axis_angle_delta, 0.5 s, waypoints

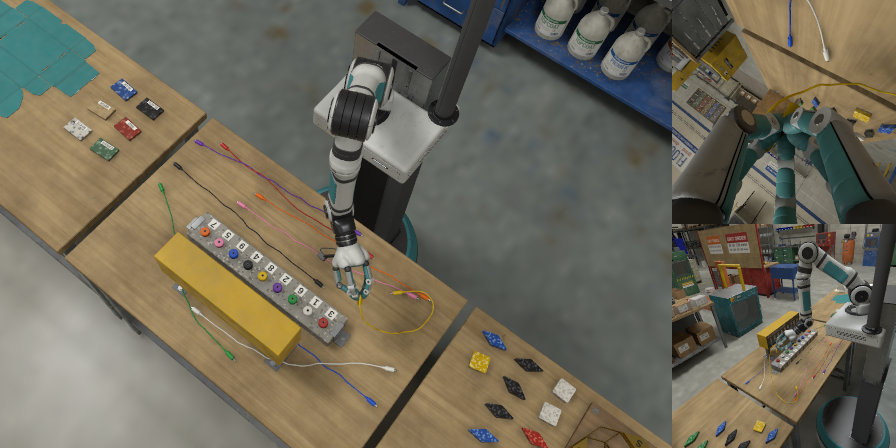R 454 294 244, 47 68 -55, -75 65 16, 7, tips 0 -12 145, 10 -4 144, 7 8 144, -5 11 145, -10 -5 145. Base. Camera 1022 525 1965, -37 -22 -90, -61 79 6

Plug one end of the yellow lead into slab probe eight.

position: 6.0 -11.7 -1.1; rotation: -0.01 0.04 -1.00 15.9; gripper: 0.0; thumb: 0.0 0.5 -0.2; index: -0.5 0.2 -0.3; middle: -0.5 -0.5 -0.3; ring: 0.3 -0.9 -0.5; little: 0.8 0.5 -0.5
base: 0.0 0.0 0.0
